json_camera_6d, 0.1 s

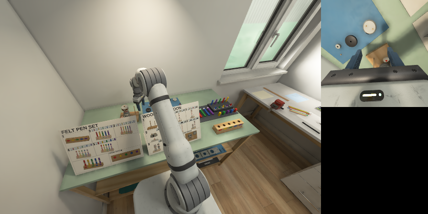R -160 -3 899, 6 75 66, -35 63 -69, 65. Base. Camera 755, 0 -73 -68
{"arm": {"position": [-0.160, -0.003, 0.899], "rotation": [0.935, 0.190, -0.300, -0.350, 0.634, -0.690], "gripper": 0.065}, "base": [0.000, 0.000, 0.000]}

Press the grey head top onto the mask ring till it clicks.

{"arm": {"position": [-0.118, 0.025, 0.920], "rotation": [0.858, 0.333, -0.391, -0.513, 0.583, -0.630], "gripper": 0.065}, "base": [0.000, 0.000, 0.000]}
